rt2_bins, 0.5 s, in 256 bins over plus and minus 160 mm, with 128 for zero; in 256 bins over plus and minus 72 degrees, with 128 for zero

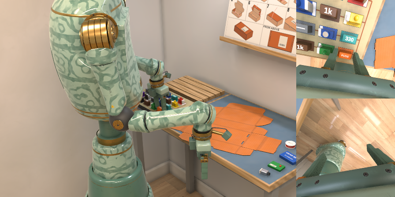R 361 -308 58, 0 0 -100, 0 -100 0, 110. L 214 241 23, 8 5 -100, 61 -79 1, 41. Base. Camera 248 -1554 927, -5 90 -43, 100 2 -7

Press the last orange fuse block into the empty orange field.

0 128 128 128 128 128 128 0 135 132 166 128 128 128 160 128 128 128
